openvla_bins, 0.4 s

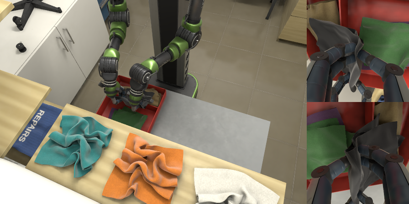R -173 -19 1241, 25 40 88, 35 -89 31, 0, tips 0 -9 143, 12 8 145, -12 8 145. L -80 14 1189, 2 33 94, -38 87 -30, 0, tips 0 7 143, 12 -11 145, -12 -9 145. Base. Camera 1183, -8 -48 -88

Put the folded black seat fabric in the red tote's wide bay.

123 146 130 120 125 130 1 128 128 128 128 128 128 128 128 128 122 150 130 120 124 129 0 128 128 128 128 128 128 128 128 128 128 128 128
